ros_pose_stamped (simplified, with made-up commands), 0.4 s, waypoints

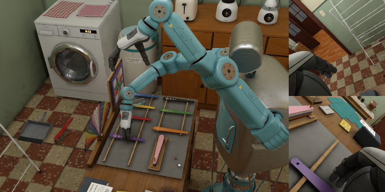R 564 -192 38, 0 4 -100, 33 94 3, 28, tips 15 26 124, 24 68 126, 6 68 125. L 534 51 636, 0 0 -100, -100 0 0, 96, tips 15 12 123, 21 -106 124, 4 -106 125. Base. Camera 574 944 1225, -7 -77 -63, -99 12 -4
right_pose: {position: {x: 0.5643, y: -0.1923, z: 0.0382}, orientation: {x: -0.165, y: -0.986, z: -0.018, w: 0.005}}
right_gripper: {position: 0.0275}
right_thumb: {thumb_x: 0.0152, thumb_y: 0.0257, thumb_z: 0.1241}
right_index: {index_x: 0.0236, index_y: 0.0685, index_z: 0.1257}
right_middle: {middle_x: 0.0060, middle_y: 0.0679, middle_z: 0.1252}
left_pose: {position: {x: 0.5340, y: 0.0509, z: 0.6363}, orientation: {x: -0.707, y: 0.707, z: -0.001, w: 0.002}}
left_gripper: {position: 0.0960}
left_thumb: {thumb_x: 0.0152, thumb_y: 0.0120, thumb_z: 0.1231}
left_index: {index_x: 0.0212, index_y: -0.1057, index_z: 0.1242}
left_middle: {middle_x: 0.0041, middle_y: -0.1062, middle_z: 0.1253}
base: {forward: 0.0000, left: 0.0000, turn_left: 0.000}

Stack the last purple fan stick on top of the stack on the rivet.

right_pose: {position: {x: 0.5642, y: -0.1923, z: 0.0257}, orientation: {x: -0.165, y: -0.986, z: -0.018, w: 0.005}}
right_gripper: {position: 0.0264}
right_thumb: {thumb_x: 0.0145, thumb_y: 0.0260, thumb_z: 0.1242}
right_index: {index_x: 0.0236, index_y: 0.0665, index_z: 0.1252}
right_middle: {middle_x: 0.0059, middle_y: 0.0673, middle_z: 0.1251}
left_pose: {position: {x: 0.5341, y: 0.0509, z: 0.6362}, orientation: {x: -0.707, y: 0.707, z: -0.001, w: 0.002}}
base: {forward: -0.0001, left: 0.0000, turn_left: 0.000}
